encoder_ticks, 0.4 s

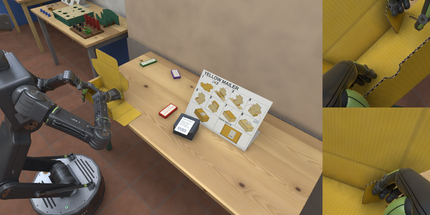R joints 43 46 -68 116 21 -48 79, 475 -69 854, 12 45 -88, 98 8 18, 47, tips 15 16 124, 21 76 126, 4 78 125, -13 78 121, -27 81 109. L joints 20 19 -46 123 4 -99 49, 388 68 822, -7 0 -100, -100 3 7, 91, tips 15 6 124, 21 -100 125, 4 -100 126, -12 -101 122, -28 -100 104. Torso joints 417. Base. Camera -9 -1101 1808, 48 54 -69, 75 -66 0
2539,2567,1273,3363,2287,1499,2943,47,15,16,124,21,76,126,4,78,125,-13,78,121,-27,81,109,2278,2265,1519,3444,2097,916,2602,91,15,6,124,21,-100,125,4,-100,126,-12,-101,122,-28,-100,104,417,0,0,2048

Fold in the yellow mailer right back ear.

2479,2481,1305,3332,2096,1448,3026,47,15,15,124,21,78,126,4,77,125,-12,78,121,-27,81,109,2277,2264,1526,3423,2121,917,2596,95,15,6,124,21,-100,125,5,-108,126,-12,-102,121,-28,-101,104,417,0,0,2048
